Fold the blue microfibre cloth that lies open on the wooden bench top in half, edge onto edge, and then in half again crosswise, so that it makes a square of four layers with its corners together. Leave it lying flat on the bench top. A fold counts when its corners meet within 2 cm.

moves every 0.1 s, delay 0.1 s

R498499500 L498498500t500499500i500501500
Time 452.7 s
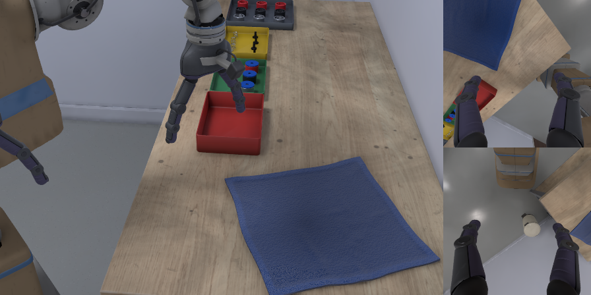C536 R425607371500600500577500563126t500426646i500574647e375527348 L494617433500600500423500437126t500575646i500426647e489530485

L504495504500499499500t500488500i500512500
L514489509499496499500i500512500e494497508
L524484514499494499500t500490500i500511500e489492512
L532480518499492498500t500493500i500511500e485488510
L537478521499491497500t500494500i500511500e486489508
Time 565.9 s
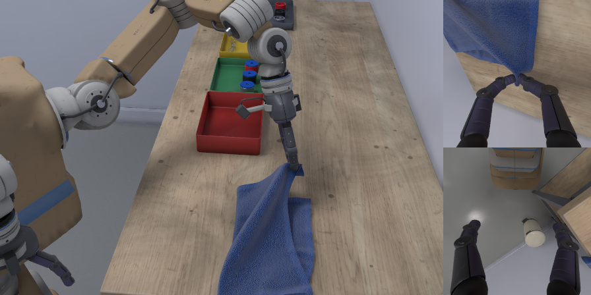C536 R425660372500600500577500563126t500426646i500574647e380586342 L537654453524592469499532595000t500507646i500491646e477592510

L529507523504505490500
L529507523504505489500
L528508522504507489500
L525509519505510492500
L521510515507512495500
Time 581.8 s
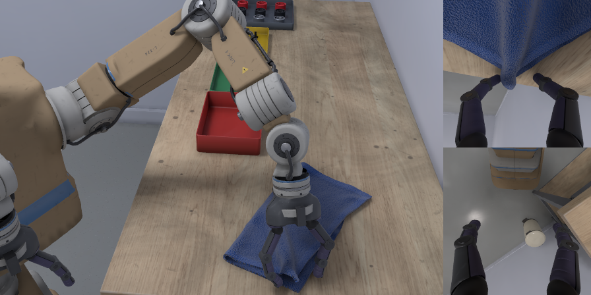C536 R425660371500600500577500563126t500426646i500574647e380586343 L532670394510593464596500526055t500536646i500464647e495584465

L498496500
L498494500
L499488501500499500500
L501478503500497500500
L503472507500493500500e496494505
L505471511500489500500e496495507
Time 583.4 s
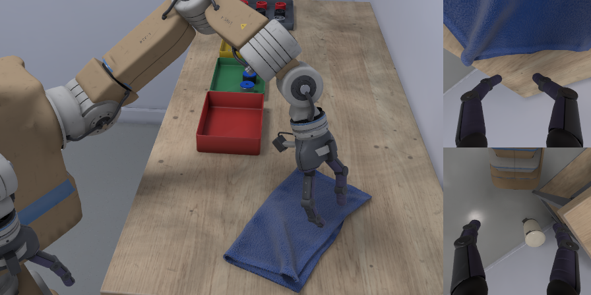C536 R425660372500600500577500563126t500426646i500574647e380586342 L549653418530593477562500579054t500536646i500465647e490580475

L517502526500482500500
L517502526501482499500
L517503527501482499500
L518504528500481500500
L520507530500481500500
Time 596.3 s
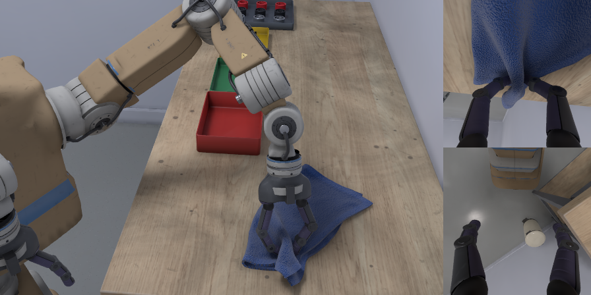C536 R425660371500600500577500563126t500426646i500574647e380586342 L529672410506594468598500518012t500516645i500487644e494587478

Lt500500501i500498502
Li500498502
Li500498501
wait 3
Lt500503501i500497501
Lt500515502i500484502
Lt500528501i500471502
Lt500529500i500470500
Lt500524498i500474498
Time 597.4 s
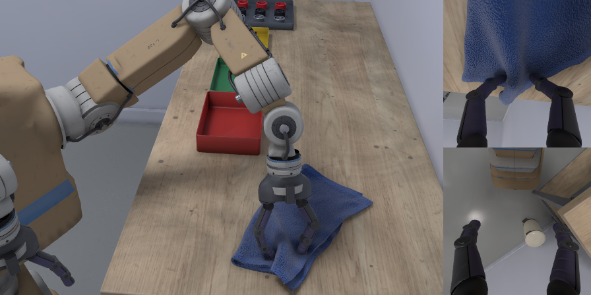C536 R425660371500600500577500563126t500426646i500574647e380586342 L529672410506594468598500518052t500536647i500467648e494586478

Lt500516498i500481498
Lt500511498i500486498
Lt500506499
Lt500502500
Lt500491501i500508501
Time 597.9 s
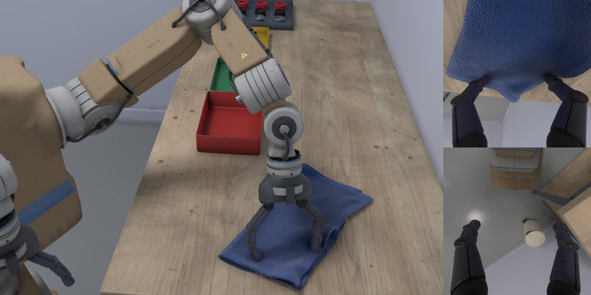C536 R425660372500600500577500563126t500426646i500574647e380586343 L529672410506594468598500518096t500556645i500444645e494587478

Lt500481501i500523501
Lt500471498i500539497
Lt500466494i500548489
Lt500478495i500530492
Lt500482496i500517495
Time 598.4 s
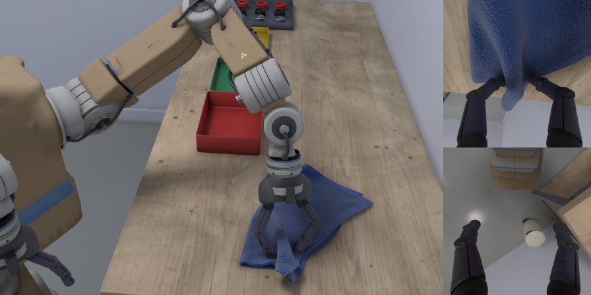C536 R425660371500600500577500563126t500426646i500574647e380586343 L529672410506594468598500518017t500521642i500487640e494587478

Lt500491500i500503502
Lt500496502i500498504
hold
Lt500498501i500499502
Lt500499501i500498502
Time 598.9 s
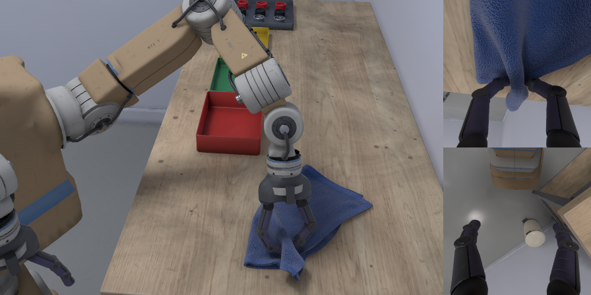C536 R425660372500600500577500563126t500426646i500574647e380586342 L529672410506594468598500518010t500514644i500488643e494587478

hold
hold
Li500499501
Lt500499500
L498499500499500500500t500505502i500493502
L498499500498500500500t500525505i500475505
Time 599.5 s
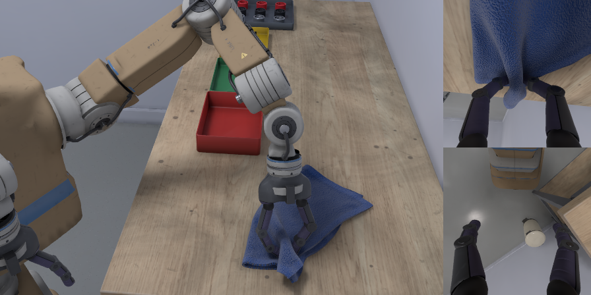C536 R425660371500600500577500563126t500426646i500574647e380586342 L529672410506594468598500518013t500514645i500485645e494586478

L498499501497500499500t500542502i500456502
Lt500543499i500456499
L499501501t500537494i500462494
Lt500525493i500473493
L498500500499500500500t500517494i500481494
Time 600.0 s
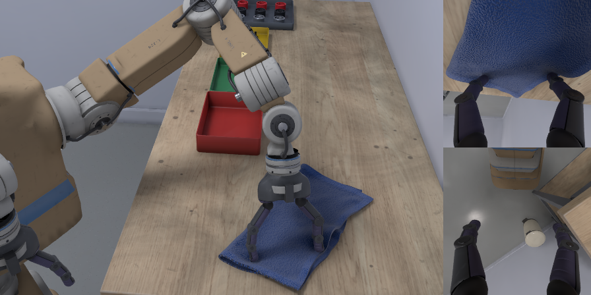C536 R425660372500600500577500563126t500426646i500574647e380586343 L529672410506593465598500518115t500567646i500435647e494588480

hold
L498498501499500500500t500498501i500497499
L499498501499500500500t500490504i500508503
Lt500487505i500511505
L499498500499500499500t500482504i500522506
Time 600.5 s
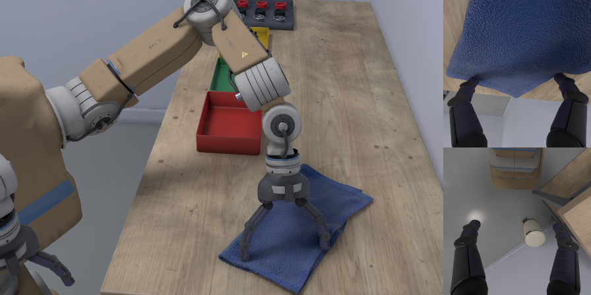C536 R425660372500600500577500563126t500426646i500574647e380586342 L529672411506593463598501518126t500571644i500426644e494589482

Lt500474503i500537505
L498499500499500500500t500465500i500553499
L498499501499500500500t500472499i500545496
Lt500486497i500524495
L499497500499500499500t500488496i500509494
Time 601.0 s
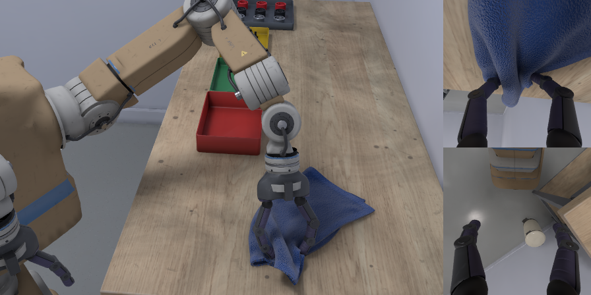C536 R425660371500600500577500563126t500426646i500574647e380586343 L529672411506592461598501518034t500531647i500480647e494589483

L498490500t500495497i500497498
L498483500t500492499i500500499
L498479500t500492500i500501501
L499480500t500495500i500500501
L499481500t500498500i500499501
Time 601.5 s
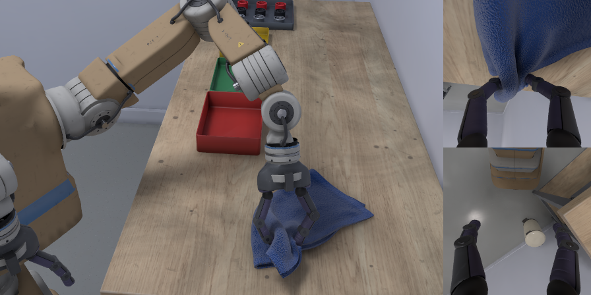C536 R425660371500600500577500563126t500426646i500574647e380586342 L529665410507592461598500518023t500520644i500481644e493587484

L498487500t500499501i500499501
Lt500500501i500499501
hold
Lt500499500
hold
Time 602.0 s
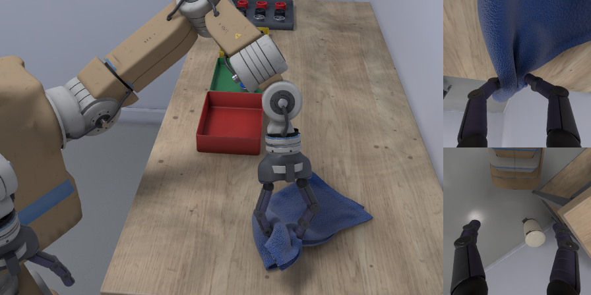C536 R425660371500600500577500563126t500426646i500574647e380586342 L529661410507592461598500518026t500521646i500478646e491585484

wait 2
L499498501
hold
L503499500i500500501
L507499500
L510500499
L512502498i500501499
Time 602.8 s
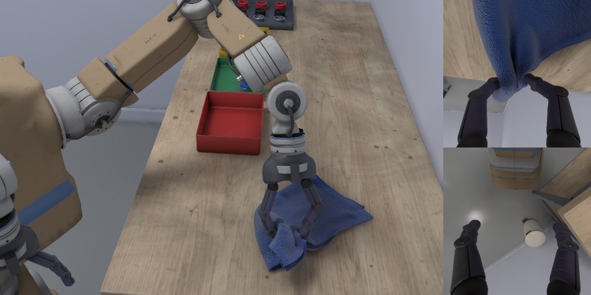C536 R425660371500600500577500563126t500426646i500574647e380586342 L531662410507592461598500518027t500520646i500477647e492585483

L512504497
L511506497
L509508497i500501500
L507509497
L505509498
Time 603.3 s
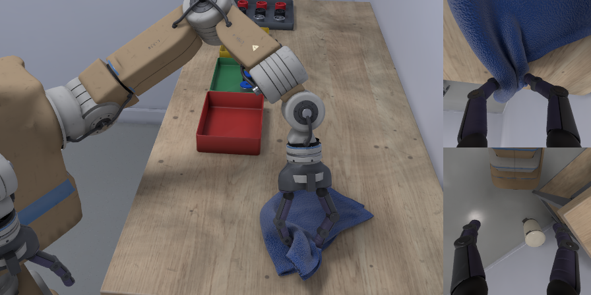C536 R425660371500600500577500563126t500426646i500574647e380586342 L538666409507592461598501518026t500520646i500477647e494587478

L503507499
L500504500
hold
hold
hold
hold
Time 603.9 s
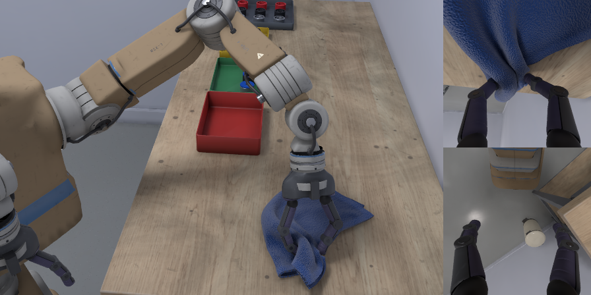C536 R425660371500600500577500563126t500426646i500574647e380586342 L539669408507592461598500518026t500520646i500477647e496589477

hold
L499497501t500501500i500499500
L499496501t500511501i500490500
L499495501t500522501i500481500
L498493501t500523500i500480500
L498491501
L498488501
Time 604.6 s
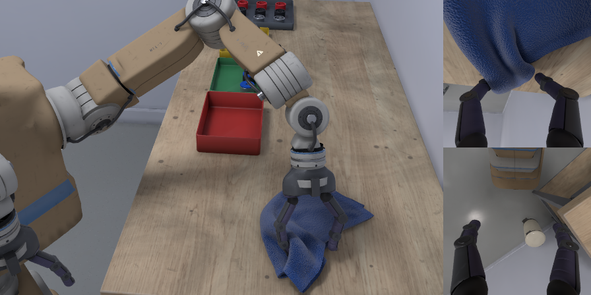C536 R425660371500600500577500563126t500426646i500574647e380586342 L539667409507592461598500518067t500543647i500459647e496588477

L499484502
L499480503
L499477504
L498476504
L498480503
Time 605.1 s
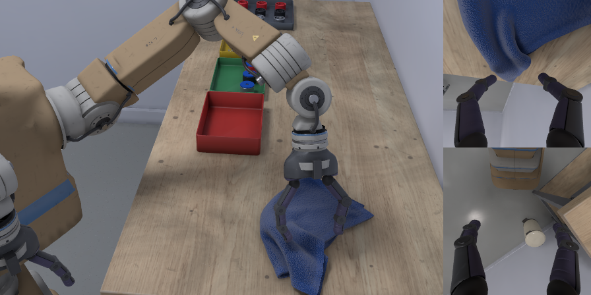C536 R425660372500600500577500563126t500426646i500574647e380586342 L539658410507592460598500518075t500546646i500455647e493585478

L499485502
L499492501
hold
hold
L496498500500496501500t500495500i500505500
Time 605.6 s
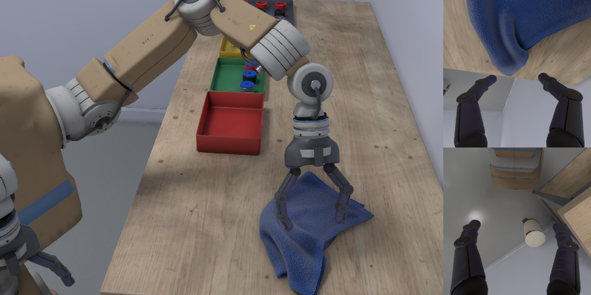C536 R425660371500600500577500563126t500426646i500574647e380586342 L540653411507592461598500518075t500546646i500455647e491582478

L494498499499491503500
L492499498498487504500t500495500i500505500
L491498498497484504500t500495500i500505500
L490498498497483505500t500495500i500505500
L490499499498483505500t500495500i500505500
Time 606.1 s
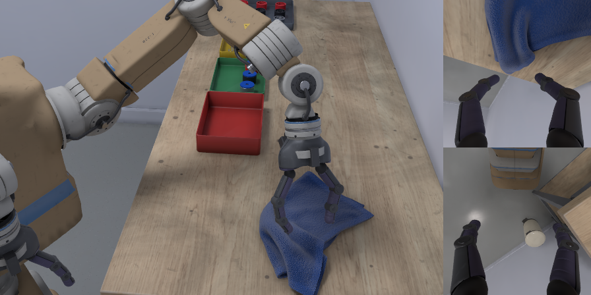C536 R425660372500600500577500563126t500426646i500574647e380586342 L537653410510591459592507538061t500539646i500461647e491583481

L490499498498483505500t500495500i500505500
L490499498497483505500t500495500i500505500
L490499498497483505500t500495500i500505500
L490499499498483505500t500495500i500505500
L490499498498482505500t500495500i500506500
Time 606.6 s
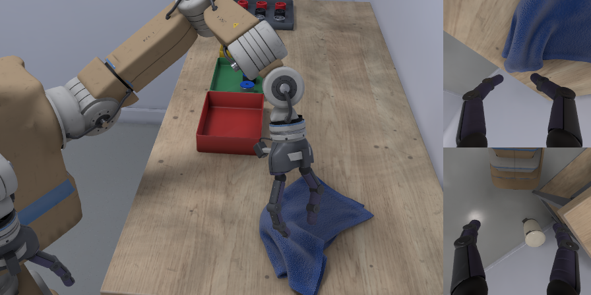C536 R425660372500600500577500563126t500426646i500574647e380586342 L532654409515590459574517565046t500531646i500468647e491585484

L490499498497482505500t500495500i500506500
L490499498497483505500t500495500i500506500
L490499498498483505500t500495500i500506500
L490500499498483505500t500495500i500506500
L490501498497483505500t500495500i500506500
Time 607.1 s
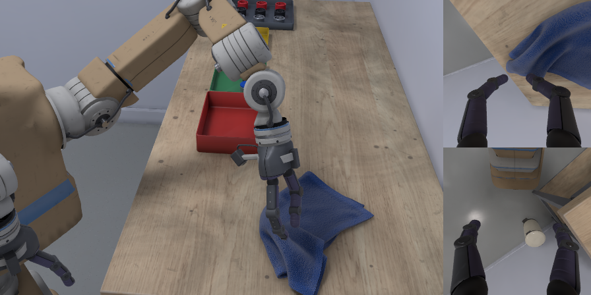C536 R425660372500600500577500563126t500426646i500574647e380586342 L528654408520590461547526584030t500523646i500477647e491585485

L490503498497483505500t500495500i500506500
L490505498497483505500t500495500i500506500
L490507498497483505500t500495500i500506500
L490508498498482506500t500495500i500506500
L490508498498483505500t500495500i500506500
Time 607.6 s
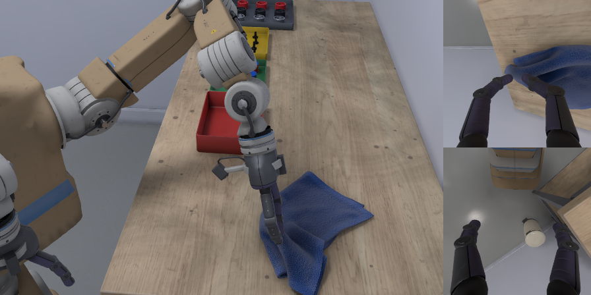C536 R425660372500600500577500563126t500426646i500574647e380586343 L524658406524590463515534593013t500515646i500486647e491586485

L490509498497484505500t500495500i500506500
L492507499497486504500t500495500i500506500
L494505500499490503500t500495500i500506500
L496502500500495501500i500502499
Lt500491496i500513493
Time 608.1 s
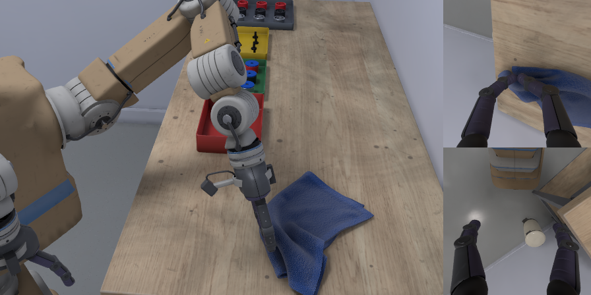C536 R425660372500600500577500563126t500426646i500574647e380586343 L520662406526591466490537592000t500508646i500493648e492585482

Lt500481490i500529483
Lt500486493i500522489
Lt500494497i500511495
L500500499t500499499i500504498
L501502499i500504498
L502503499i500504498
